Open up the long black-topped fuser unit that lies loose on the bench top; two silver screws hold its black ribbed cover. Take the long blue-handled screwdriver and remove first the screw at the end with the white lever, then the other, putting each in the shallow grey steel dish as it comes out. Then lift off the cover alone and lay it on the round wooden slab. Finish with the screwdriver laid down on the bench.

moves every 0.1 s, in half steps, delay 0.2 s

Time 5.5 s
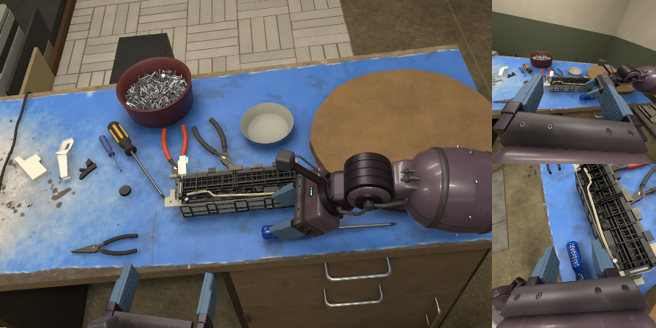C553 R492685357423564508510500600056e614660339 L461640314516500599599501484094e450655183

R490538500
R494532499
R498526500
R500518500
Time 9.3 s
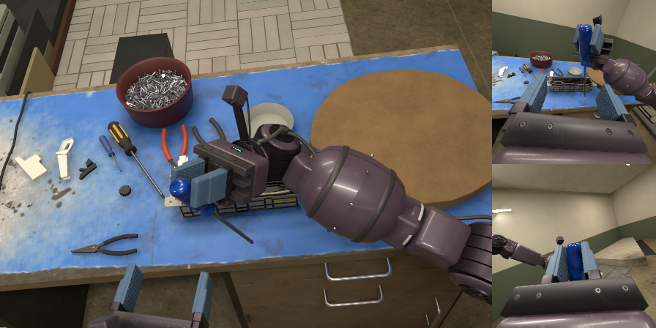C553 R466622334446446435419514557026e568666324 L461640314516500599599501484076e450655183

R485478463486484523500
R487488451493492513500
R488496448
R492500459500498500500
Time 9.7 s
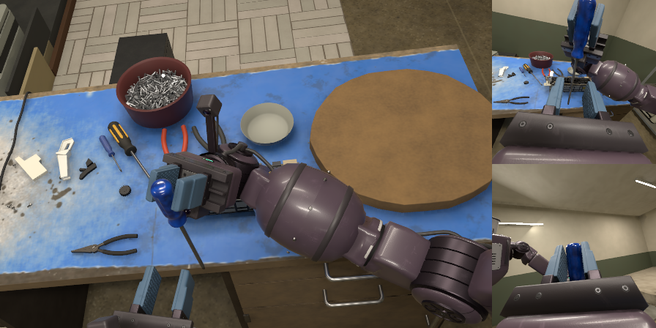C553 R463616327470428438409501542026e553662317 L461640314516500599599501484033e450655183

R496500474
R498500485
hold
R500500500
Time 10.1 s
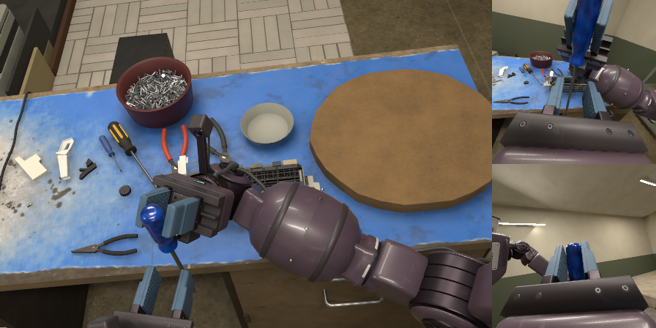C553 R461615319472427437409500541026e551663312 L461640314516500599599501484033e450655183

hold
hold
hold
R499500496
R499502489
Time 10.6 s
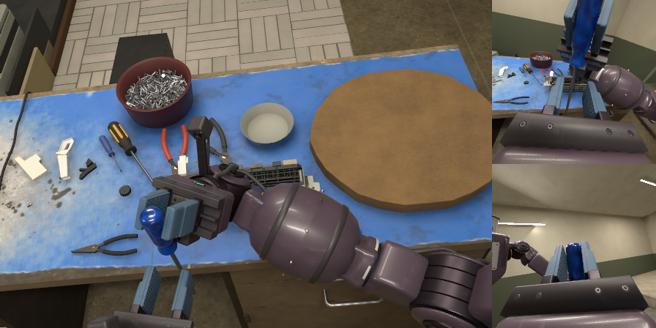C553 R461616319472427437409500541026e551664312 L461640314516500599599501484033e450655183

R499504479
R498504475
R497502479
R498502485
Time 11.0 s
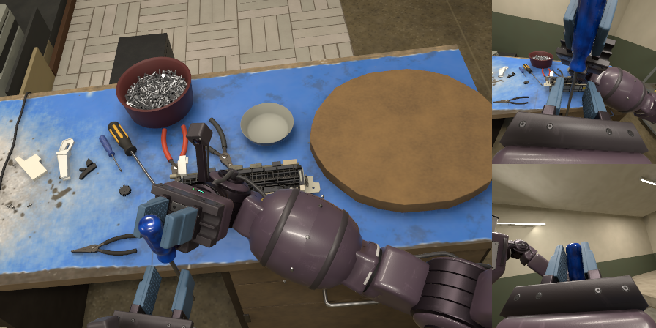C553 R461616316472427437409500541026e552664310 L461640314516500599599501484033e450655183

R500502492
hold
hold
L500500500500500500466
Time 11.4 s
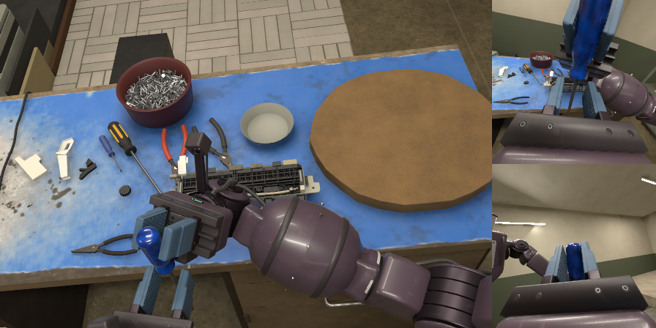C553 R461617313472427437409500541026e552665308 L461640314516500599599501484033e450655183

hold
hold
hold
hold
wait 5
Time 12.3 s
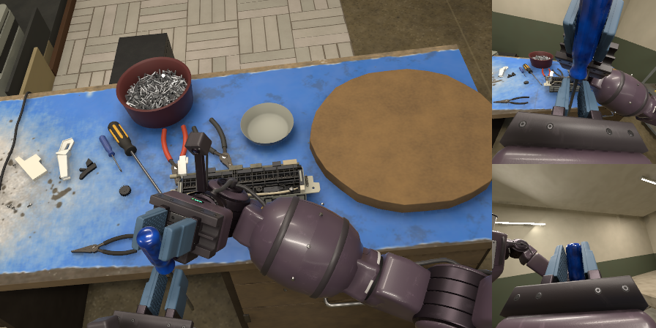C553 R461617313472427437409500541026e552665308 L461640314516500599599501484017e450655183

hold
hold
R500500500500500500526
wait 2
L500500500
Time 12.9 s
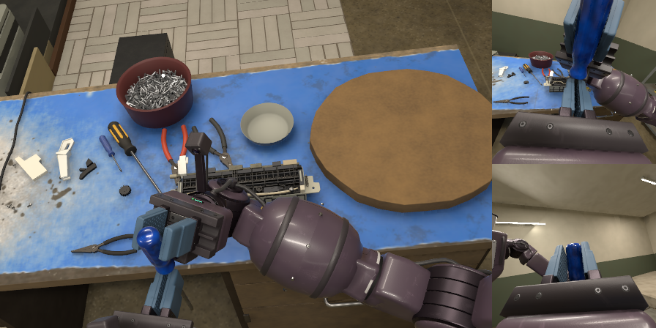C553 R461617313472427437409500541028e552665308 L461640314516500599599500484004e450655183

hold
hold
R500500500503502497500
R499500498510504492500
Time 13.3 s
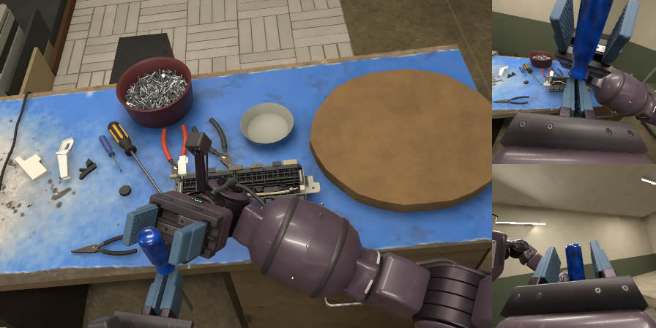C553 R461617313472427437409500541052e552665308 L461640314516500599599501484004e450655183

R495498495522506487500
R494498492534510478500
R492500490544512472500
R492500490549514469500
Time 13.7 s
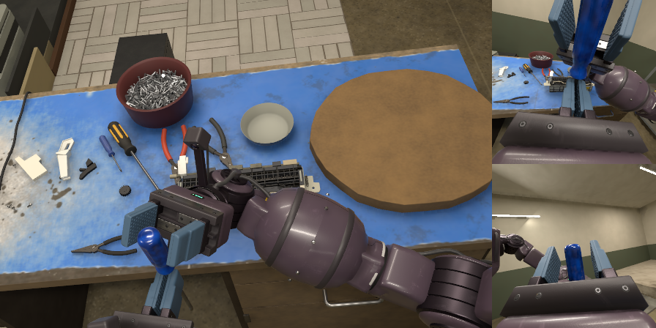C553 R460616312464437431410501545052e554665312 L461640314516500599599501484004e450655183

R492498492550514467500e532470578
R493500494550514467500
R495502495550514465500
R497504497550514463500
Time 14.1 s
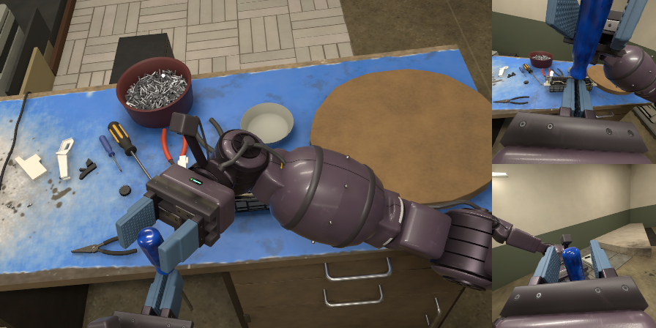C553 R458616310447476419416504554052e560661327 L461640314516500599599501484004e450655183

R496504499549512463500
R498506500547512462500
R500508502545510460500e489414559
R501508502544510457500
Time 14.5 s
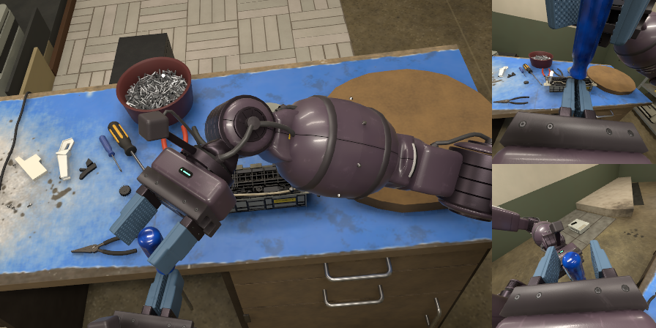C553 R457617309439516423422503562052e564646346 L461640314516500599599501484004e450655183

R501508504542510455500
R505508505542510455500
R507508506542510455500
R507508506540508454500
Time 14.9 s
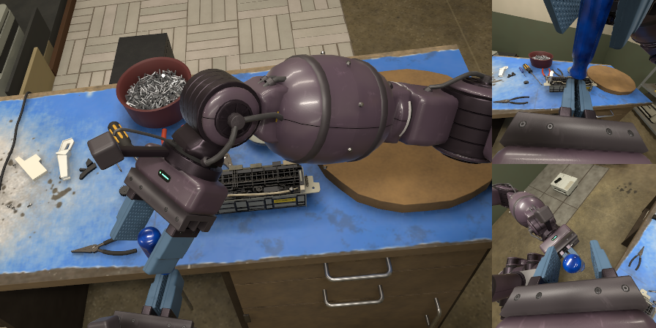C553 R458620310447562443429505570052e560627357 L461640314516500599599501484004e450655183

R507506506540508454500
R506506508542510455500
R507504506540510454500
R509502506538508456500
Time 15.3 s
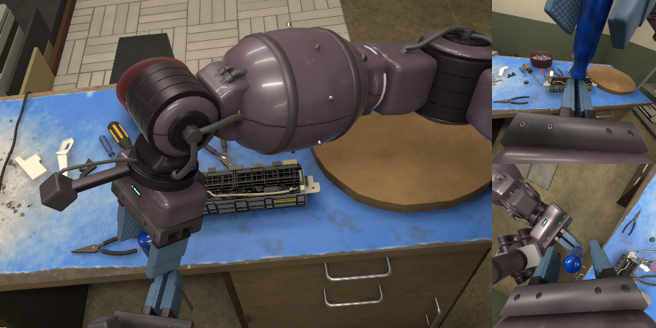C553 R459622311467588466435504576052e550609359 L461640314516500599599501484004e450655183

R507502506532506465500
R505500503522506477500e471454484
R504500501514504487500
Re495478497
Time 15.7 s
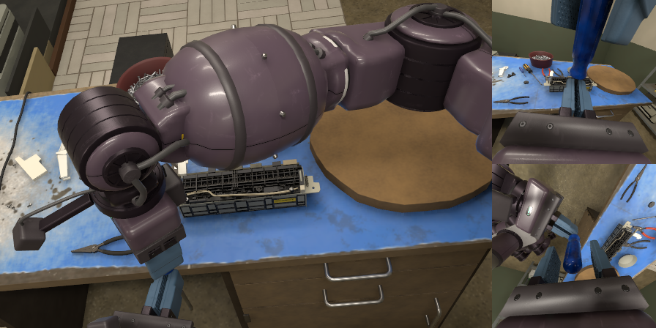C553 R460622313494600494441501581052e538595354 L461640314516500599599501484004e450655183

hold
hold
hold
hold
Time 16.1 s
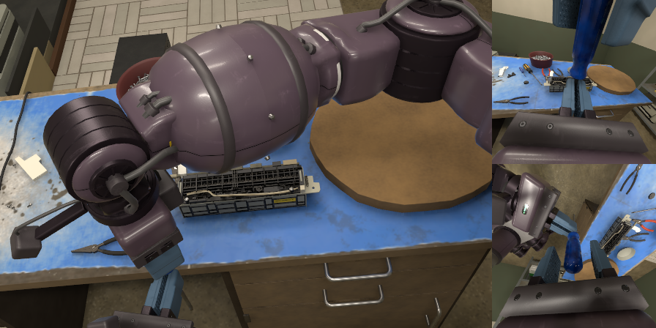C553 R461622313500600501442500582052e536590353 L461640314516500599599501484004e450655183

hold
R500504500
R500510500
R500520500
R500526500
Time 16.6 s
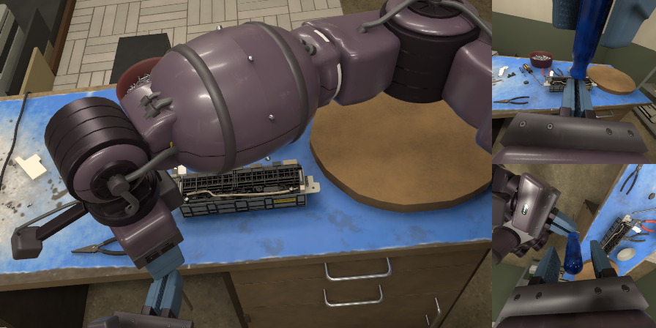C553 R461623313500600501442500582052e537590353 L461640314516500599599501484004e450655183

R502522500
R502514500
hold
hold
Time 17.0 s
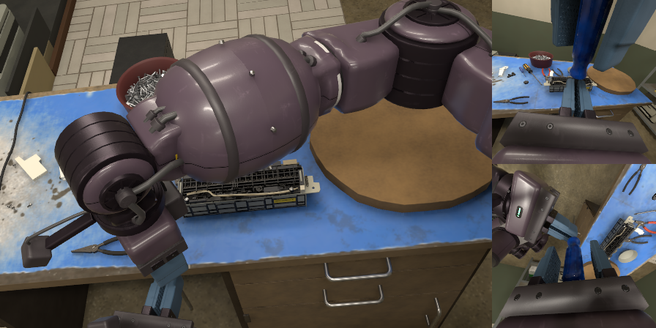C553 R461628313500600500442500582052e537593353 L461640314516500599599501484004e450655183

R500500500500500500460
R500500500500500500460
R500500500500500500460
R500500500500500500460
R500500500500500500465
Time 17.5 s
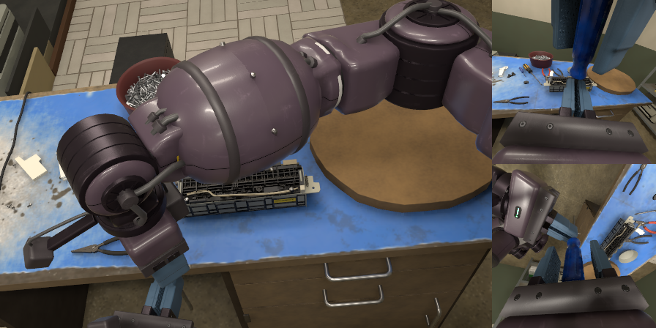C553 R461628313500600500442500582052e537593353 L461640314516500599599501484004e450655183

hold
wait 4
L500500500500500500525
hold
hold
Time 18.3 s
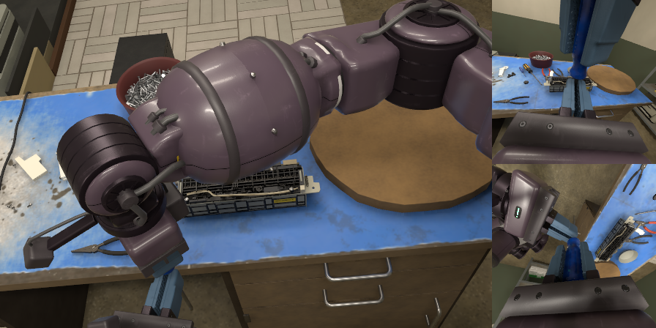C553 R461628313500600500442500582023e537593353 L461640314516500599599501484004e450655183

hold
hold
hold
R500498506 L500500500500500500540
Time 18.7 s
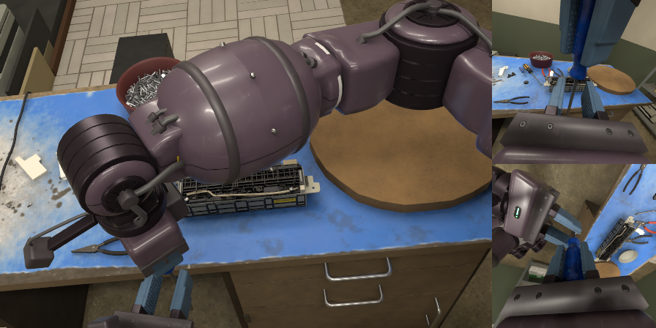C553 R461628313500600500442500582023e537593353 L461640314516500599599501484029e450655183

R502498517 L500500500500500500540
R505498536500512500500 L500500500500500500540
R506500557500536500500 L500500500500500500536
R501500577500552500500
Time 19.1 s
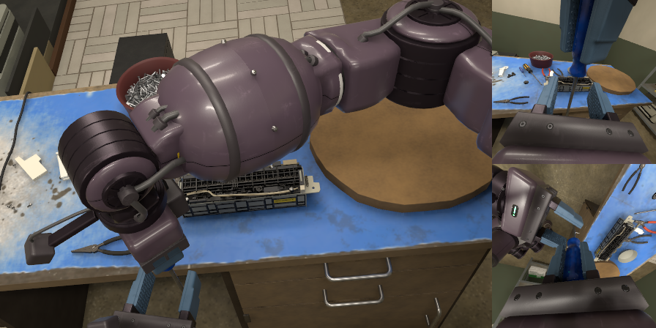C553 R461628314500600501442500582023e538593354 L461640314516500599599501484051e450655183

R493500587500556500500
R483498593500558500500
R476498597500558500500
R474498596500556502500
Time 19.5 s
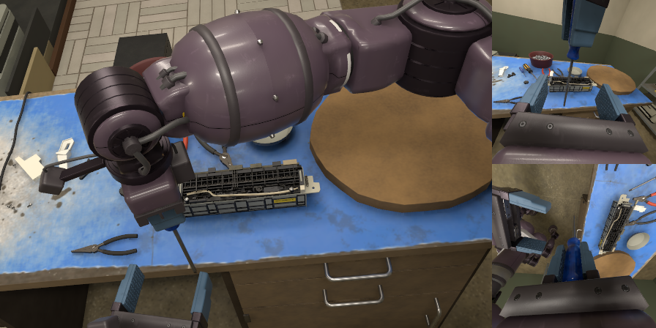C553 R461628330500600500472500596023e542593357 L461640314516500599599501484088e450655183

R474498596501556502500
R474498596502558500500
R475500593500558500500
R480512573500558500500
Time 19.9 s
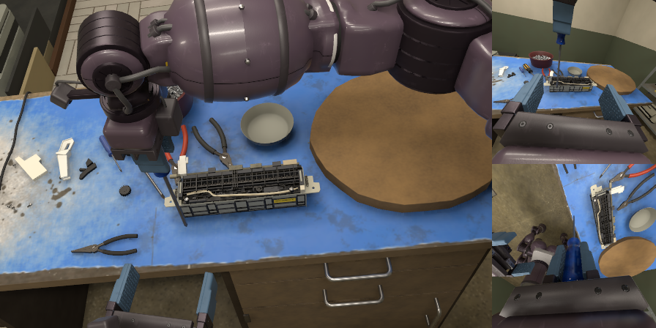C553 R455628351500600500515500599023e541591356 L461640314516500599599501484094e450655183

R489526543502556500500
R494530515502544500500
R497524503
R498514500
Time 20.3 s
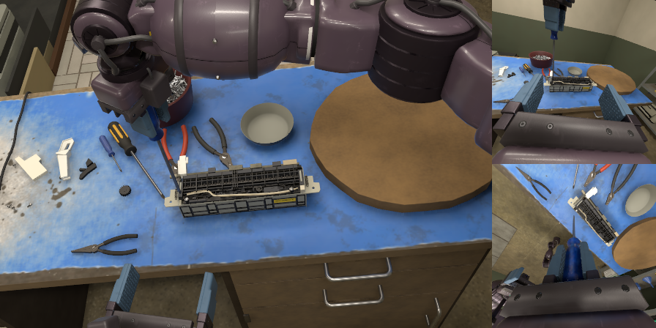C553 R451630366501600499551500586023e536590352 L461640314516500599599501484094e450655183

hold
hold
hold
R503508505
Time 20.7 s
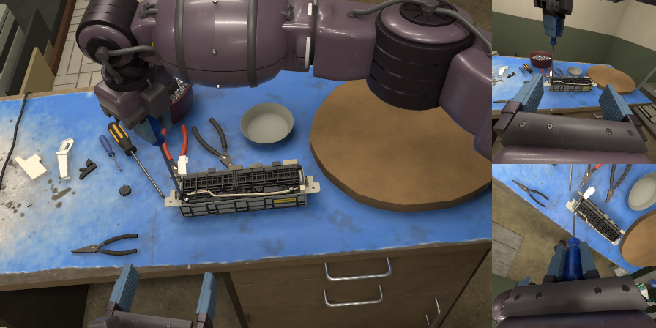C553 R451634367500600500563500578023e536592352 L461640314516500599599501484094e450655183

R509518506500508500500
R507514506500544500500
R501502502500580500500
R500498500500598500500
R500500498500600500500
